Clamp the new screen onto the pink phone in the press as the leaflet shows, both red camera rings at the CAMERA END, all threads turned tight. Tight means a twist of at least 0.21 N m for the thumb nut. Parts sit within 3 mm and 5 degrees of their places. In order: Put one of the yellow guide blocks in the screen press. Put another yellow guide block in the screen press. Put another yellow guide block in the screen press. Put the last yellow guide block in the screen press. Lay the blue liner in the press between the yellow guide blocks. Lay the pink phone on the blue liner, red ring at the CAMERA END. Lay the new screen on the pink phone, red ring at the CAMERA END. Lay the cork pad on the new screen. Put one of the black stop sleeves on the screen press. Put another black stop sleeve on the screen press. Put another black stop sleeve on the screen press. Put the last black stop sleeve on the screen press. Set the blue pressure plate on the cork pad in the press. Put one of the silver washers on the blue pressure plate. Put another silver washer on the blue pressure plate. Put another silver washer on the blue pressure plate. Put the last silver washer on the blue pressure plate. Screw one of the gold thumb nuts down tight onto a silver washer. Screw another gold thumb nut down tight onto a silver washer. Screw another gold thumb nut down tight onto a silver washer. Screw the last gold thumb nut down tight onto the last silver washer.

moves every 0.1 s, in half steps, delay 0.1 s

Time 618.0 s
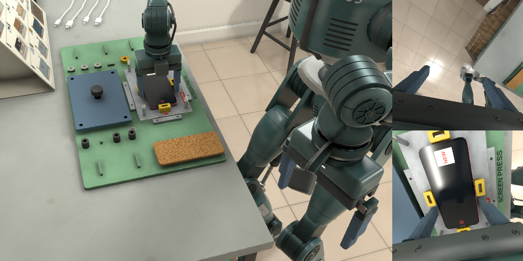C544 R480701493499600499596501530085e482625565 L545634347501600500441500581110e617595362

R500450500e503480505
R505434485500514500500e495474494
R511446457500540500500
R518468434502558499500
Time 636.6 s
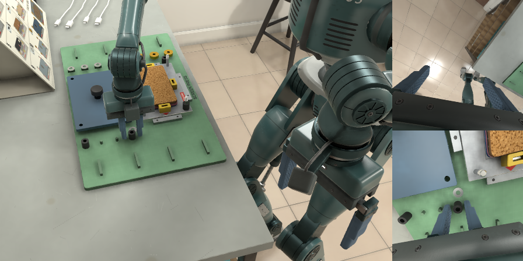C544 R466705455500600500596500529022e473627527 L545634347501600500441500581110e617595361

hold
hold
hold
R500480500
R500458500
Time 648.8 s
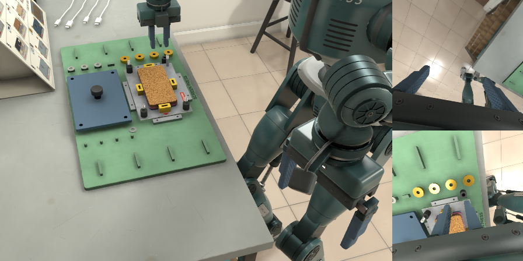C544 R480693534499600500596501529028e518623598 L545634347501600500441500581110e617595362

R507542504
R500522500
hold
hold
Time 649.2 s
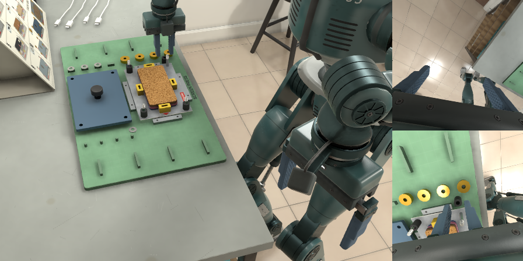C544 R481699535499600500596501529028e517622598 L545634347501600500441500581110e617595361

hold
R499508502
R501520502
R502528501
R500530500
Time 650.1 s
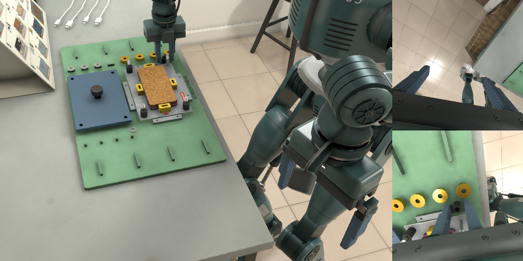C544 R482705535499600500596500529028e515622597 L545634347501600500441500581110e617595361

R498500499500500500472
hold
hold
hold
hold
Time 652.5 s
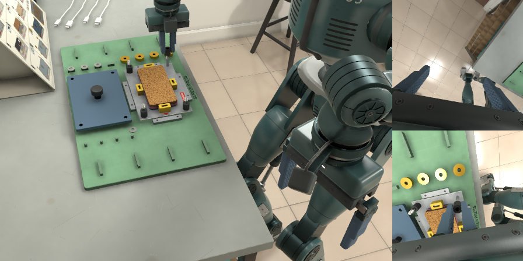C544 R484692527499600500596501529016e512622595 L545634347501600500441500581110e617595361

R500530500
R500534500
R500532500
R500526500
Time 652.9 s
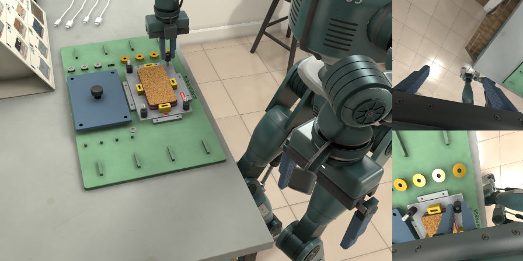C544 R484697527499600500596500529016e510622594 L545634347501600500441500581110e617595361

R500522500
R500514500
hold
hold
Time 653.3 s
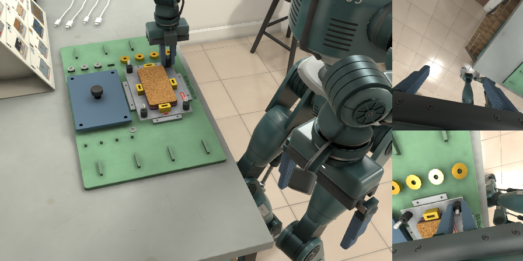C544 R484702527499600500596501529016e509622593 L545634347501600500441500581110e617595361

R500500500500500500526
hold
hold
hold
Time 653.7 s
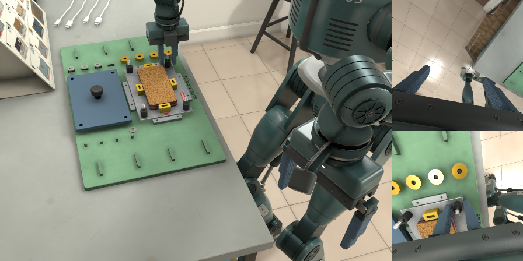C544 R484702527499600500596501529030e509622593 L545634347501600500441500581110e617595361

hold
hold
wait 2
R500480500
R500446500e518502510
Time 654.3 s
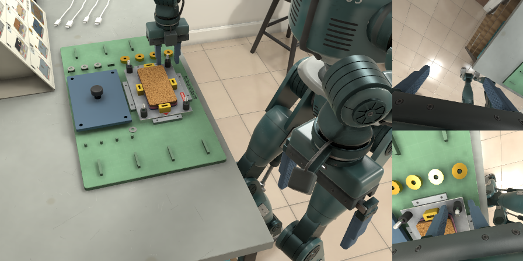C544 R484702527499600500596501529042e509622593 L545634347501600500441500581110e617595361

R485432487500486500500e502504499
R459444463500460500500
R436466443500440500500
R426486434501434498500
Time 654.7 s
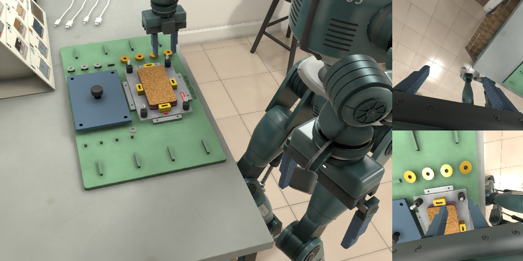C544 R480691524499600500591501541042e508622592 L545634347501600500441500581110e617595362

R422496433500434500500e421494430
R421500430500434500500e426492426
R421500430499434502500e435492424
R421502430499434502500e442494422
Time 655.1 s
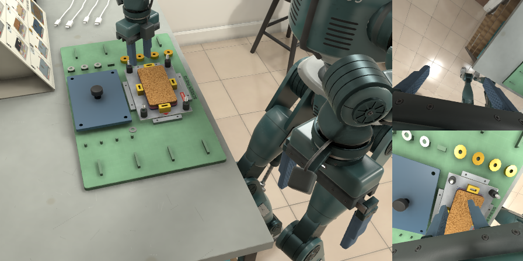C544 R462689508500600500557499582042e488621574 L545634347501600500441500581110e617594361

R422500431499434502500e451496421
R421502430500432500500e455498413
R430508440500440500500e463500422
R445516452499452502500
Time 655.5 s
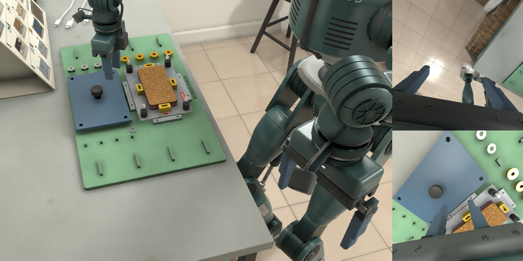C544 R448689495500600501518499598042e480620561 L545634347501600500441500581110e617595361

R467518471499468502500
R486512490499484502500
R496502499
hold
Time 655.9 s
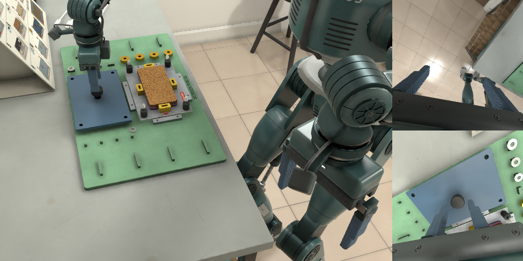C544 R440692488500600501493499600042e476621552 L545634347501600500441500581110e617595361

R500500500
R500506500
R500514500
R499522502
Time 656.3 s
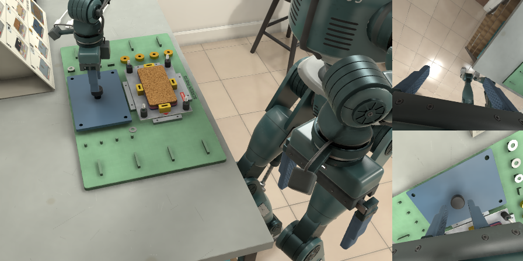C544 R440692488500600500493500600042e476621552 L545634347501600500441500581110e617595361

R499526502
R500526500
R500522500
R500516500
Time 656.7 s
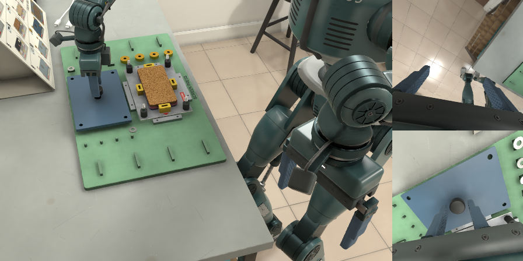C544 R440697488500600500493500600042e476623551 L545634347501600500441500581110e617595361

hold
hold
hold
R500500500500500500460
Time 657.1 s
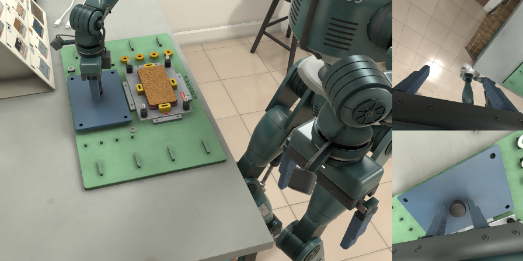C544 R440699488500600500493500600042e476624551 L545634347501600500441500581110e617595361

R500500500500500500460
R500500500500500500462
hold
hold
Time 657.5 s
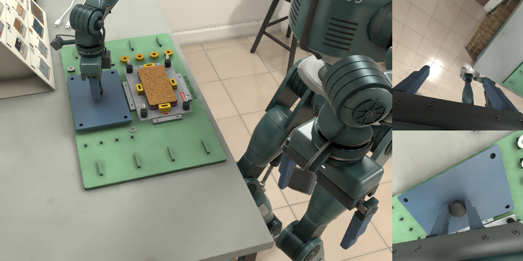C544 R440699488500600500493500600031e476624551 L545634347501600500441500581110e617595361

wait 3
R500454500
R506412502
R531406507
R568436518
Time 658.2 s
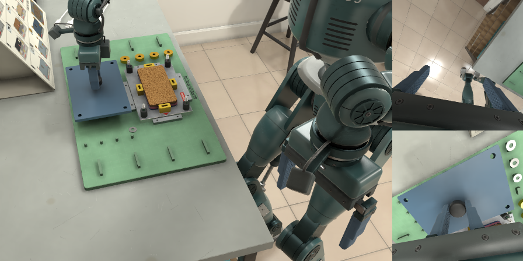C544 R441689488500600500493500600031e477621552 L545634347501600500441500581110e617595361

R590466529
R596484529
R598496529
R594500528e528498546
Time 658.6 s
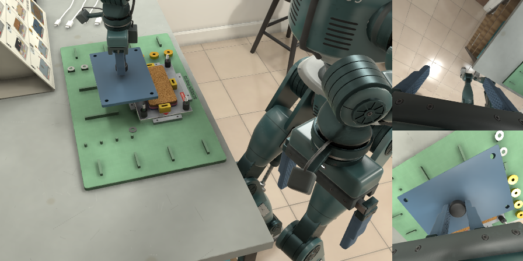C544 R459683494499600500493500600031e481619564 L545634347501600500441500581110e617595361

R577506523e521498533
R552512515
R525508507
R510500503
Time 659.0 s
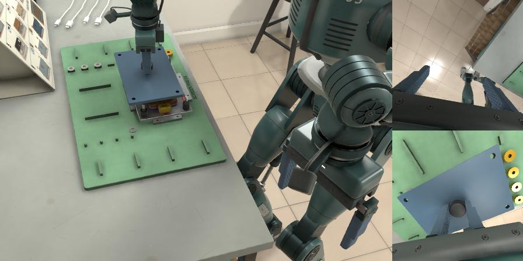C544 R473686498499600500493499600031e486620571 L545634347501600500441500581110e617595361

R502496499
hold
R502496499
R511500503
R521502506
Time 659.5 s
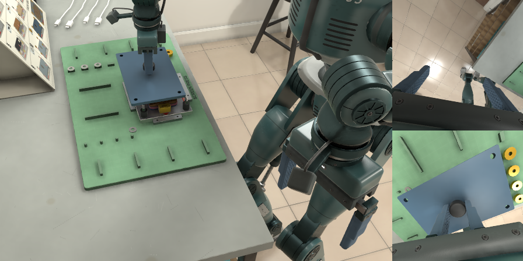C544 R473686498499600500493500600031e486620571 L545634347501600500441500581110e617595361

R521504508
R515504506
R510504503
R506502502
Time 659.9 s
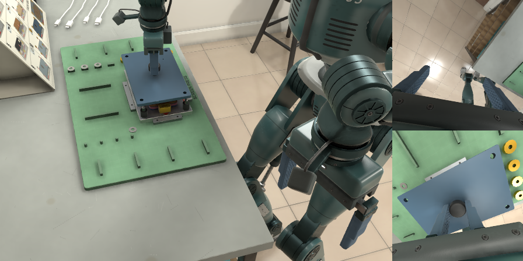C544 R477688500499600500493500600031e487621573 L545634347501600500441500581110e617595361

R504502501
R502506501
R500512500
R500518500
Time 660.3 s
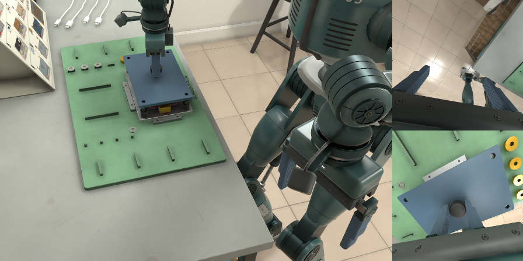C544 R478689500499600500493500600031e487621573 L545634347501600500441500581110e617595361

R501518498
R502514501
R500506500
hold
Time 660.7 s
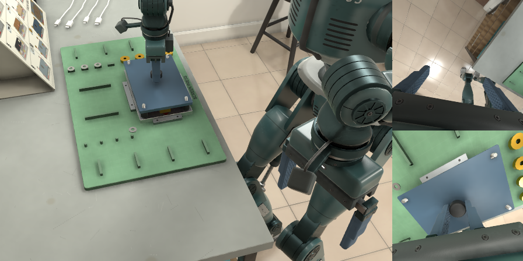C544 R478694500499600500493499600031e487622572 L545634347501600500441500581110e617595361

hold
R500500500500500500510
R500500500500500500509
hold
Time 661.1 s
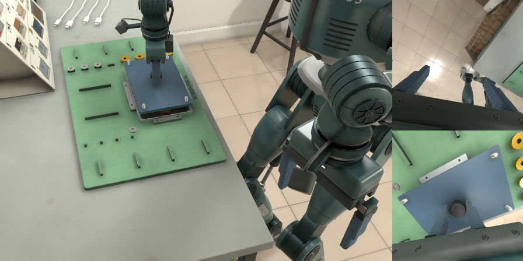C544 R478694500499600500493500600038e487622572 L545634347501600500441500581110e617595361

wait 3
R500498500
R500478500
R493458502
R459452519
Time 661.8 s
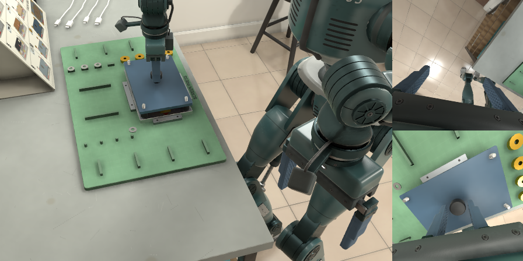C544 R478691500499600500493500600040e487622573 L545634347501600500441500581110e617595361

R420462537500502500500
R392478547
R385492549500502500500
R383500551
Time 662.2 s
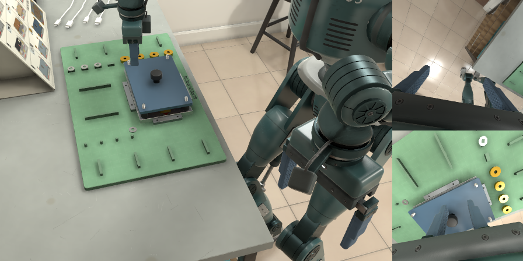C544 R461684508499600500494500600040e490621576 L545634347501600500441500581110e617595361

R385502551500502500500e490494485
R382502552e485492475
R385508549501502502500
R406538541
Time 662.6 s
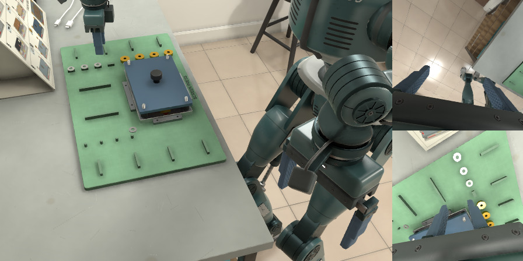C544 R436684519500600500495500600040e488620574 L545634347501600500441500581110e617594361

R433568530
R463580518
R488572507501502502500
R500546500
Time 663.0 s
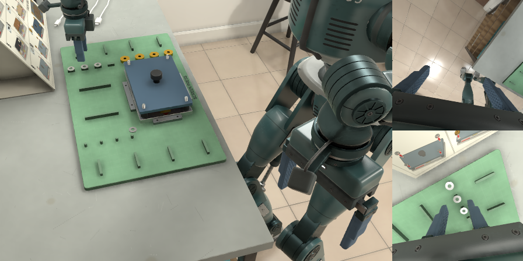C544 R424697524500600500496500600040e483623567 L545634347501600500441500581110e617595361

hold
R501502498500500500500
hold
hold
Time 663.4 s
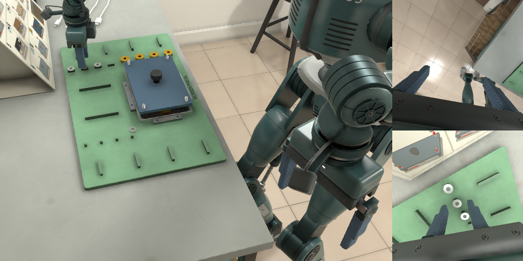C544 R424701524500600501497499600040e483624566 L545634347501600500441500581110e617595361

R501510498500500500490
R501520498
R501522498
R500516500
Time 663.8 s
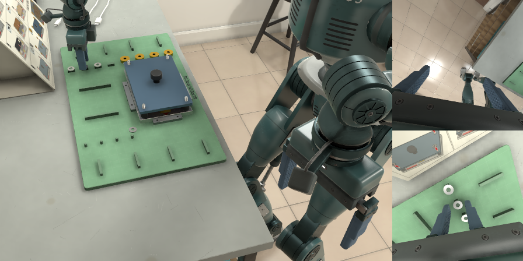C544 R425704524500600501497499600030e482625565 L545634347501600500441500581110e617595361

R500510500
hold
hold
hold
R500498500500498500470
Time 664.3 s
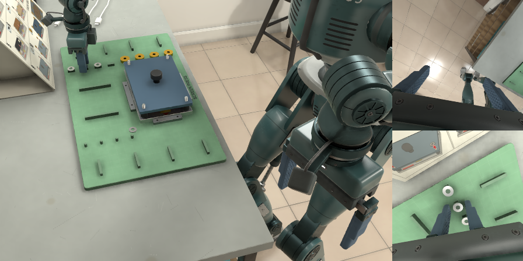C544 R425705524500600501497499600030e482626565 L545634347501600500441500581110e617595361

hold
hold
hold
hold
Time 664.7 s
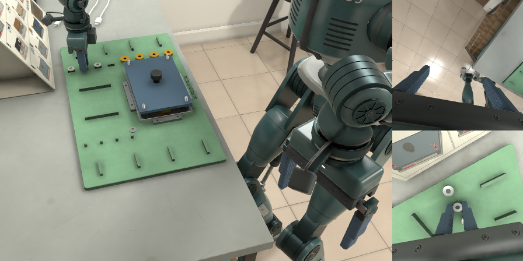C544 R425705524500600501496499600018e482626565 L545634347501600500441500581110e617595361

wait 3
R500452500
R508408500
R545408503
R588442505
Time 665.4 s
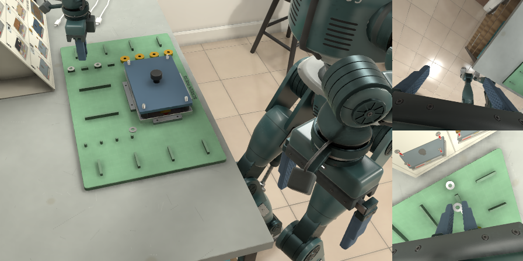C544 R428692524499600501496499600018e485622570 L545634347501600500441500581110e617595361

R615472507499502498500
R627490507
R631500508
R632500506
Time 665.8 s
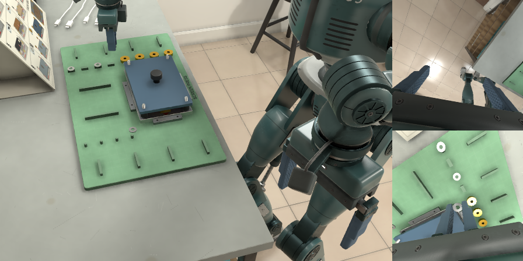C544 R449688525499600500497500600018e495622582 L545634347501600500441500581110e617595361

R631500508
R627500507e561504541
R609502505e553506532
R582500504e541508523
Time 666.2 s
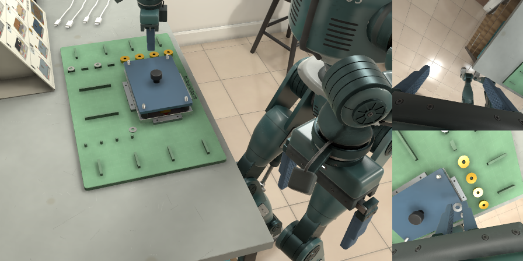C544 R476688526499600500497500600018e507622592 L545634347501600500441500581110e617595361

R547500504
R518500501
hold
hold
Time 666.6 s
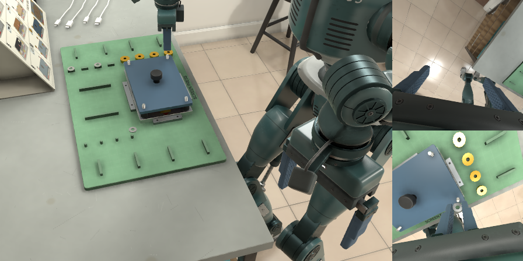C544 R484688527500600500497500600018e513623596 L545634347501600500441500581110e617595361

R500514500
R499528502
R499530502
R500524500
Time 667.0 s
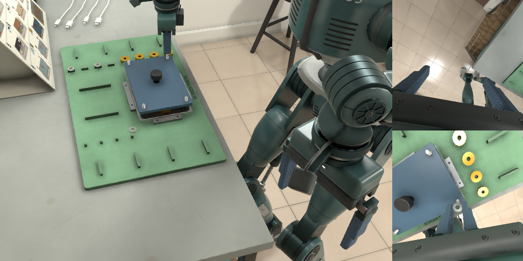C544 R484691527500600500497500600018e512623595 L545634347501600500441500581110e617595361

R500518500
R500512500
R500508500
R500510500
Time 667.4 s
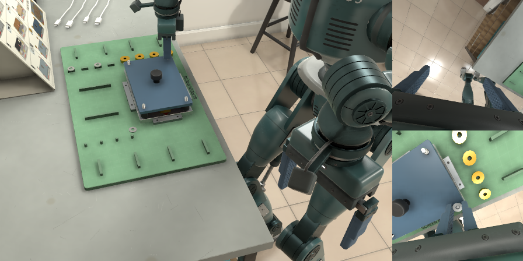C544 R484695527500600500497500600018e511623595 L545634347501600500441500581110e617595361

R500514500
R500514500
R500508500
hold
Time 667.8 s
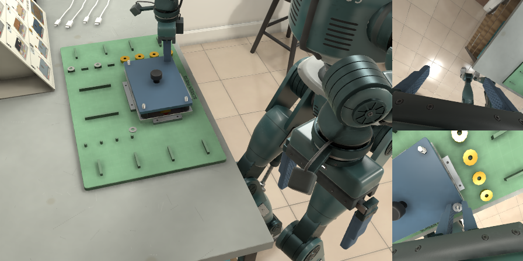C544 R484697527500600500497500600018e511623594 L545634347501600500441500581110e617595361

hold
R500500500500500500512
hold
hold
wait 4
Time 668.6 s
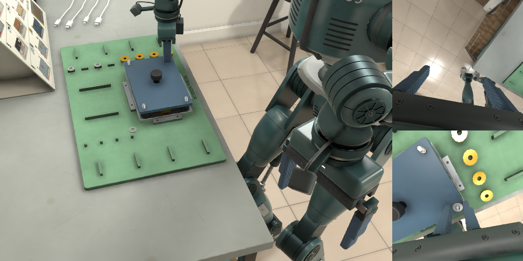C544 R484697527500600500497500600028e511623594 L545634347501600500441500581110e617595361

hold
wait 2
R500490500
R500474500
R479462500
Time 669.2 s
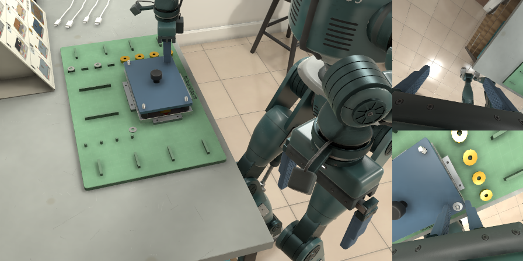C544 R484696527500600500497500600030e511623594 L545634347501600500441500581110e617595361

R446462500
R415470500
R399484497
R394496498
